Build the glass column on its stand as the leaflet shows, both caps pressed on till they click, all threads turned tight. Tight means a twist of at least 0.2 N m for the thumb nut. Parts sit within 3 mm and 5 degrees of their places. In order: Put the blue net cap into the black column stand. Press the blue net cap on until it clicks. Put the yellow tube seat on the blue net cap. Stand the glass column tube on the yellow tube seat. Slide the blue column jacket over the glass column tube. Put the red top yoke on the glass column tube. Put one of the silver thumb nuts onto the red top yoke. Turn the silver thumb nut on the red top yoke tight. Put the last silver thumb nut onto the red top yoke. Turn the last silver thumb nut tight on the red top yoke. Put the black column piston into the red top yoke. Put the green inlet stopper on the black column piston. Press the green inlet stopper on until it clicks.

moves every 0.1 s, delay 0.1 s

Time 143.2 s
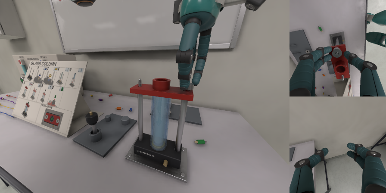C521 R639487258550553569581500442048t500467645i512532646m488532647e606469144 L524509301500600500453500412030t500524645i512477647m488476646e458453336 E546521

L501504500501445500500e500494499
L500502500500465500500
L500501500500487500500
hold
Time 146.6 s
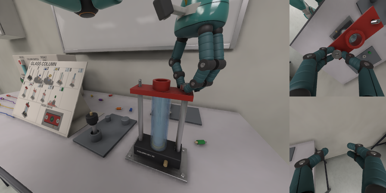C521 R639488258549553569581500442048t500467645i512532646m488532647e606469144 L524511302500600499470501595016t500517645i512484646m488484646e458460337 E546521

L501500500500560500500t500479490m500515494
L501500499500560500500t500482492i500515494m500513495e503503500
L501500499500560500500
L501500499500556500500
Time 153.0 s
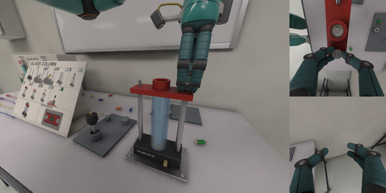C521 R639487258550553569581500442048t500467645i512532646m488532647e606469144 L524511301500600500543500590015t500517645i512484647m488486646e459461337 E546521

hold
Lt500480491i500517493m500513495
Lt500493497i500506498m500504498
Lt500501500i500499500m500499500
Lt500502500i500498500m500498500
Lt500502500i500497500m500496500
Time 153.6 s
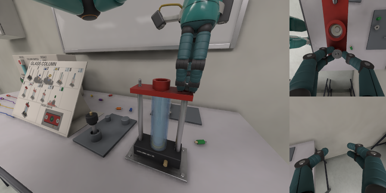C521 R639487258550553569581500442048t500467645i512532646m488532647e606469144 L524511301500600500544500590018t500519645i512483647m488485646e459462337 E546521

Lt500503500i500496500m500495500
Lt500505500i500494500m500493500
Lt500505500
Lt500502500i500497500
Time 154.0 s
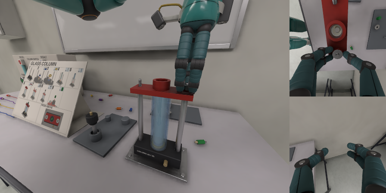C521 R639487258550553569581500442048t500467645i512532646m488532647e606469144 L524511301500600500545500589028t500524645i512478647m488479646e459462337 E546521

hold
hold
hold
hold
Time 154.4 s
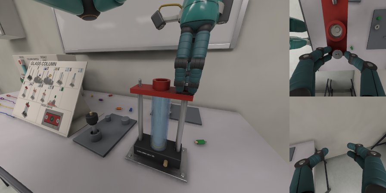C521 R639487258549553569581500442048t500467645i512532646m488532647e606469144 L524511301500600500545500589031t500525645i512476647m488477646e459462337 E546521

hold
L500490500
L500480501
L501469502500497500500
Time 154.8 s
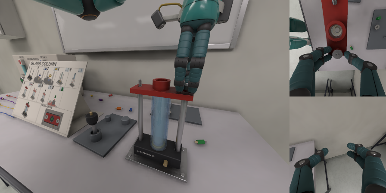C521 R639487258549553569581500442048t500467645i512532646m488532647e606469144 L524510301499600500545501589031t500525645i512476647m488477646e459461337 E546521

L502466504500492501500
L503473510499481504500
L504485515498472508500e506483496
L505494517498468509500e506481495
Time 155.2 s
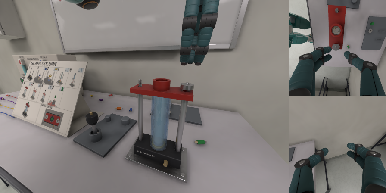C521 R639487258550553569581499442048t500467645i512532646m488532647e606469144 L525497304496600498526503596031t500525645i512476647m488477646e461453336 E546521

L505496518498466508500e505488496
L504497517498466508500e506496498
L504498517498467509500e506499499
L505499518498467509500e506499499
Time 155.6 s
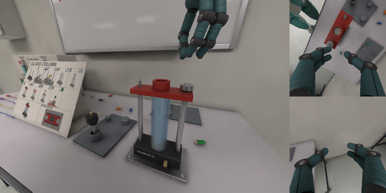C521 R639488258550553569581499442048t500467645i512532646m488532647e606469144 L526495311487599491482507598031t500525645i512476647m488477646e463450335 E546521

L505497518497467507500
L504497518496467506500
L503498518495467506500
L503499518494467506500
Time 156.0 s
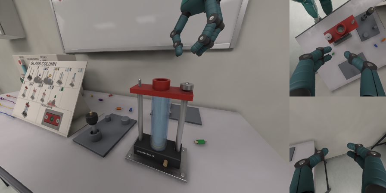C521 R639487258550553569581500442048t500467645i512532646m488532647e606469144 L528493319483596476432507573031t500525645i512476647m488477646e464450335 E546521

L503499518494467505500
L503498518494467503500e490500502
L503497518493466502500e487499502
L503497518492466501500
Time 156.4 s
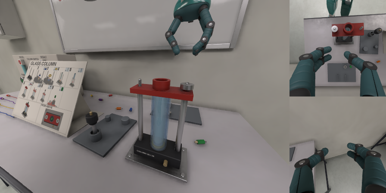C521 R639487258549553569581500442048t500467645i512532646m488532647e606469144 L530493327494591460405507531031t500525645i512476647m488477646e460451335 E546521

L502499518492467501500
L502499517491467500500
L502498516491467499500
L502498516492467498500
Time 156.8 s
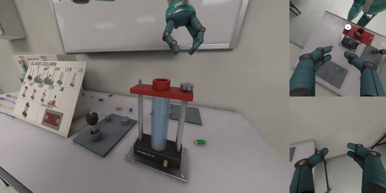C521 R639487258549553569581500442048t500467645i512532646m488532647e606469144 L531492333512586451401507487031t500525645i512476647m488477646e454452336 E546521

L502498516493467497500
L502498516494466496500
L502499516494466495500
L502498515494467494500
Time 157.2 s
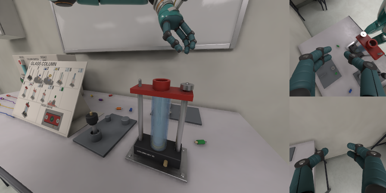C521 R639487258549553569581500442048t500467645i512532646m488532647e606469144 L533491341544579457424507435031t500525645i512476647m488477646e438454336 E546521

L502498515495467494500
L502498515496466493500
L503499514497466492500e469490489
L503499515498466492500
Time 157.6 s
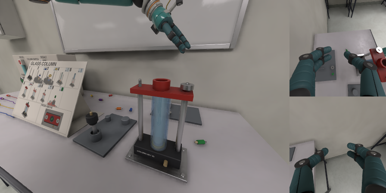C521 R639487258549553569581500442048t500467645i512532646m488532647e606469144 L535490349567571479465506407031t500525645i512476647m488477646e424451333 E546521

L503498515499467492500
L503499513499471493500
L504498510499474493500
L504498510499476493500
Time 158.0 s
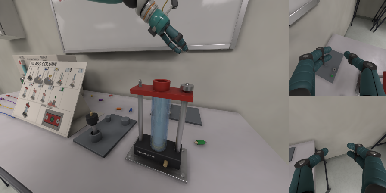C521 R639488258549553569581500442048t500467645i512532646m488532647e606469144 L536490355577564508505506400031t500525645i512476647m488477646e419449330 E546521

L503499510499476494500
L503498511499476494500
L503498510500478494500e508509505
L503498509500482494500e508511506
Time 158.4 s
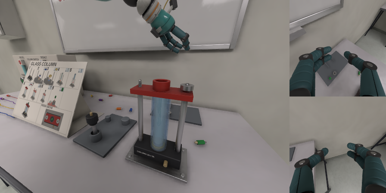C521 R639488258550553569581500442048t500467645i512532646m488532647e606469144 L537489360574556537543502410031t500525645i512476647m488477646e420450331 E546521

L502499507500487496500
hold
hold
hold
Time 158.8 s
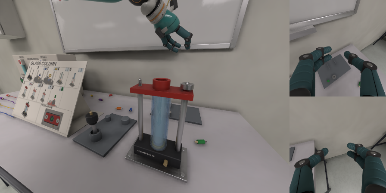C521 R639487258550553569581500442048t500467645i512532646m488532647e606469144 L538488362570553547556500417031t500525645i512476647m488477646e422451332 E546521

hold
L500500500
hold
B500500505
B500500514
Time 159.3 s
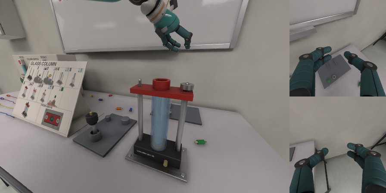C521 R639487258550553569581500442048t500467645i512532646m488532647e606469144 L538488362570553547556500417031t500525645i512476647m488477646e422451332 E546521

B500500524
B500500534
B499500543
B499501552
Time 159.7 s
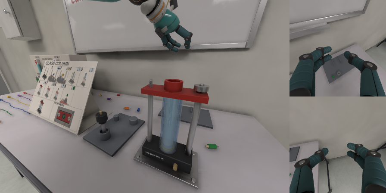C521 R639487258549553569581500442048t500467645i512532646m488532647e606469144 L538488362570553548556500417031t500525645i512476647m488477646e422451332 E546521

B499501559
B500500565
B500500571
B499501575
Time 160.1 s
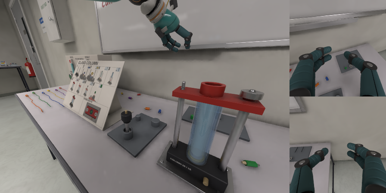C521 R639487258550553569581499442048t500467645i512532646m488532647e605469141 L538488362570553547556500417031t500525645i512476647m488477646e425451333 E546521

B499501578
B499500580
B499500582
B499501581
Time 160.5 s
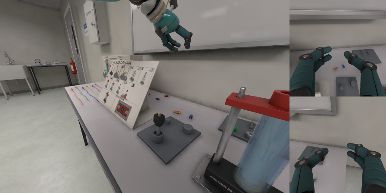C521 R639487258550553569581499442048t500467645i512532646m488532647e605469140 L538488362570553547556500417031t500525645i512476647m488477646e426451334 E546521

B499501578
B500500576
B500500571
B499500566
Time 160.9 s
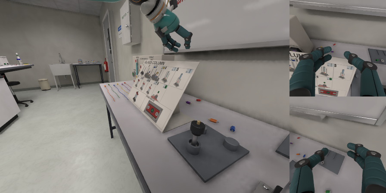C521 R639487258550553569581499442048t500467645i512532646m488532647e606469144 L538488362570553547556500417031t500525645i512476647m488477646e422451332 E546521

B499501559
L499500500 B499501551
B500500543
B500500534
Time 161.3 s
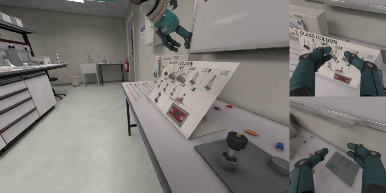C521 R639487258550553569581499442048t500467645i512532646m488532647e607469144 L538488362571553547556500417031t500525645i512476647m488477646e422451332 E546521

B500500524
B500500514
hold
hold
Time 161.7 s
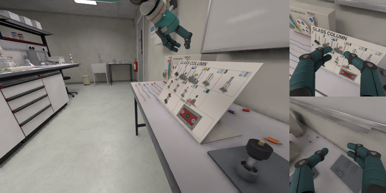C521 R639487258550553569581499442048t500467645i512532646m488532647e607469144 L538488362570553547556500417031t500525645i512476647m488477646e422451332 E546521

hold
hold
hold
E497500
E482500
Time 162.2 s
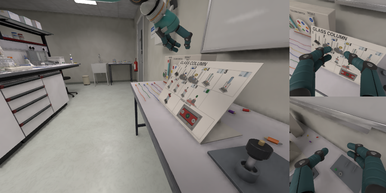C521 R639487258549553569582499442048t500467645i512532646m488532647e607469145 L538488362570553548556500417031t500525645i512476647m488477646e422451332 E546521

E457500
E426500
E395500
E369500
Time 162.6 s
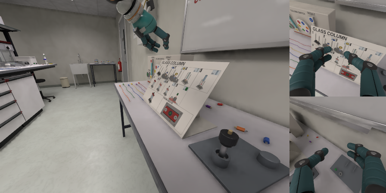C521 R626487292530553579594500465048t500467645i512532646m488532647e624469174 L502488367556553564576500434031t500525645i512476647m488477646e397451308 E531521

E351500
E341500
E340500
E348500
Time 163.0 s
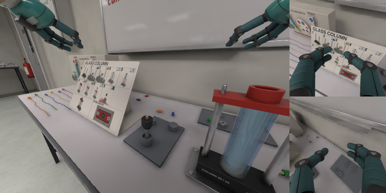C521 R570487350482553583598500521048t500467645i512532646m488532647e633469249 L425488345512553584599500486031t500525645i512476647m488477646e370451239 E498521

E364500
E387500
E417500
E451500
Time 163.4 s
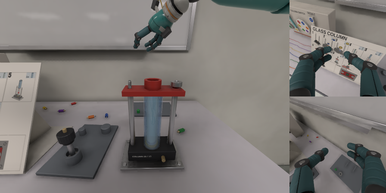C521 R487487367438553558568500574048t500467645i512532646m488532647e595469321 L371488280461553576589500545031t500525645i512476647m488477646e386451161 E463521

hold
hold
hold
hold
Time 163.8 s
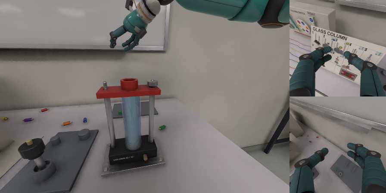C521 R475487366433553552561500579048t500467645i512532646m488532647e587469328 L367488269456553572585500552031t500525645i512476647m488477646e392451152 E458521

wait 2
R501513500496500495500t500504500i500496500m500496500
R502527500492500490500t500505500i500495500m500495500
R503540499488500485500t500501500i500499500m500499500
R504547499486500482500t500507498i500495499m500494499
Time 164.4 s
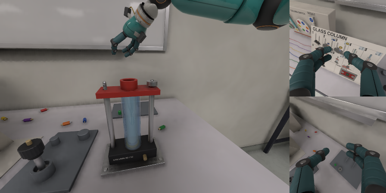C521 R476498366441566546562500579041t500470646i512528646m488529647e584471330 L367488269456553572585500552031t500525645i512476647m488477646e392451152 E458521

R504550499485501481500t500501500i500500501m500499500
R504547499486501482500t500507498i500495499m500495499
R504540499488500485500t500499501i500500501m500500501
R503534500490500487500
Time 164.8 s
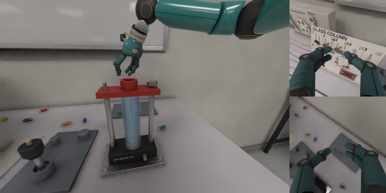C521 R479516365459585532562500578034t500474644i512526646m488526646e576475332 L367488269456553572585500552031t500525645i512476647m488477646e392451152 E458521

R503539500489500485500t500497501e474509504
R504547499486501482500m500501500
R504551499485501481500
R504548500486500482500
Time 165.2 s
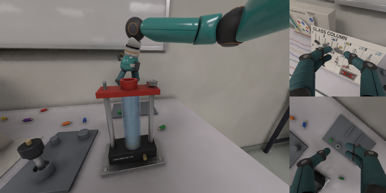C521 R481535364481597515563500578038t500472645i512527647m488527647e565480334 L367488269456553572585500552031t500525645i512476647m488477646e392451152 E458521

R503538500490500486500
R502525499493500490500
R502513500
R501504500499500498500
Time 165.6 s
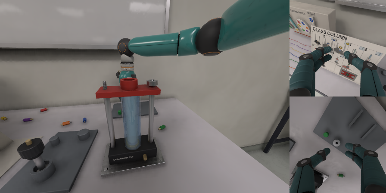C521 R482549364499600500562500578038t500472645i512527647m488527647e550487333 L367488269456553572585500552031t500525645i512476647m488477646e392451152 E458521

hold
hold
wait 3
R497511500
R495521499
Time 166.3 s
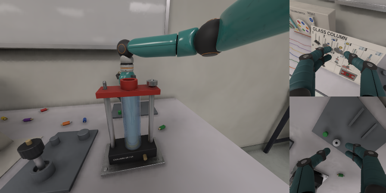C521 R482550364500600500562500578038t500472645i512527647m488527647e549487332 L367488269456553572585500552031t500525645i512476647m488477646e392451152 E458521

R496524498500501500500
R497520500
R498517500
R499514500
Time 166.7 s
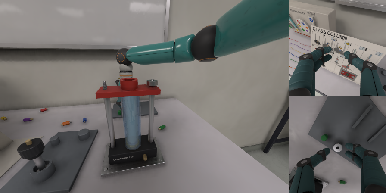C521 R481558364500600500563500578038t500472645i512527647m488527647e547491331 L367488269456553572585500552031t500525645i512476647m488477646e392451152 E458521

hold
R500502500
hold
hold
hold
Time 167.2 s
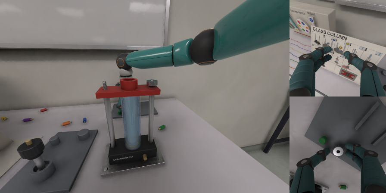C521 R481562364500600500563500577038t500472645i512527647m488527647e546493331 L367488269456553572585500552031t500525645i512476647m488477646e392451152 E458521

Rt500505500i500494500m500495500
hold
Rt500505500m500495500
R500501499t500505500i500493499m500495500
Rt500505500m500495500
Rt500505500i500494499m500495500
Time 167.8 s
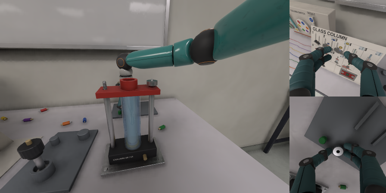C521 R481562364500600500563500577026t500478645i512522647m488521647e546493331 L367488269456553572585500552031t500525645i512476647m488477646e392451152 E458521

Rt500505500i500495500m500494500
Rt500505500i500495500m500494500
Rt500500499i500495500m500494500
Rt500503499i500498499m500496499
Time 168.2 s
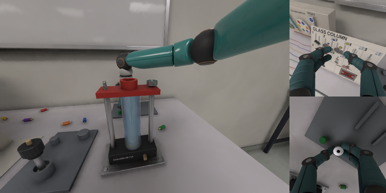C521 R481562364500600500563500578019t500481646i512517647m488518648e546493331 L367488269456553572585500552031t500525645i512476647m488477646e392451152 E458521

Rt500510496i500494497m500492497
Rt500517494i500490496m500488495
Rt500517493i500489496m500487495
Ri500488496m500487495
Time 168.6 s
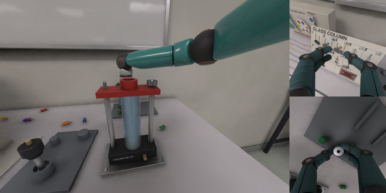C521 R481562364500600500563500578016t500484645i512516646m488517647e546493331 L367488269456553572585500552031t500525645i512476647m488477646e392451152 E458521

hold
hold
R500488500
R500475500500499500500e504485504
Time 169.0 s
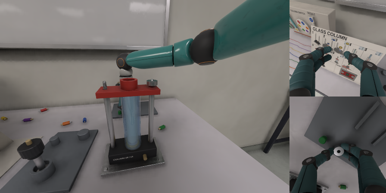C521 R481562363500600500563500578016t500484645i512516646m488517647e546493331 L367488269456553572585500552031t500525645i512476647m488477646e392451152 E458521

R500463500500497501500e505479505
R500459498500494500500e505479505
R501457495500484500500
R500456491500474500500
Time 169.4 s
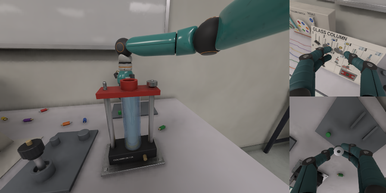C521 R481546363500600501557500582016t500484645i512516646m488517647e548485333 L367488269456553572585500552031t500525645i512476647m488477646e392451152 E458521

R500455489500468500500
R501457488500466499500
R501458488499466499500
R500457489499467499500
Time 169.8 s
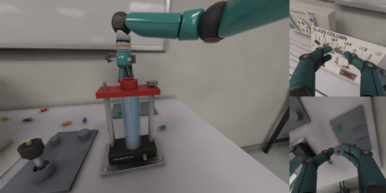C521 R481525357499600500506500600016t500484645i512516646m488517647e551475334 L367488269456553572585500552031t500525645i512476647m488477646e392451152 E458521

R500458488500467500500
R500460488500466500500
R501465488500466499500e499481499
R500472488500466499500e500478499
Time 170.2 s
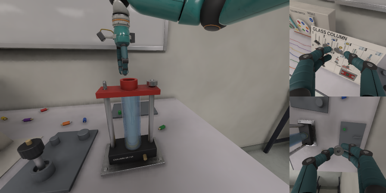C521 R481509353499600500463499593016t500484645i512516646m488517647e551469334 L367488269456553572585500552031t500525645i512476647m488477646e392451152 E458521

R500478488500467500500e502480499
R500485487499467499500e501488499
R500487487499466499500e501491499
R500490488500466500500e503488499
